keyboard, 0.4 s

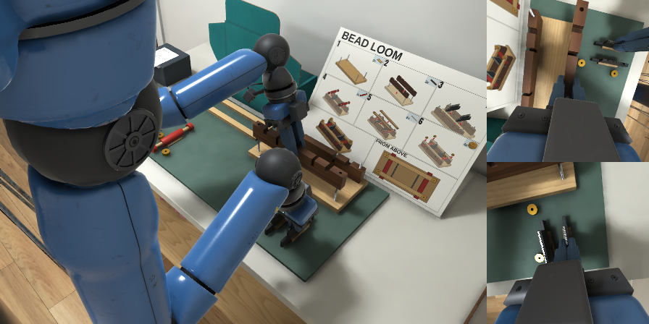R 107 685 527, 24 94 24, 71 0 -71, 6. L 113 622 691, 27 93 -26, -70 0 -71, 17. Base. Camera 734, -1 69 72, 100 1 0

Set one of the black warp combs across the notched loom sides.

R> x5 L> f10 x17
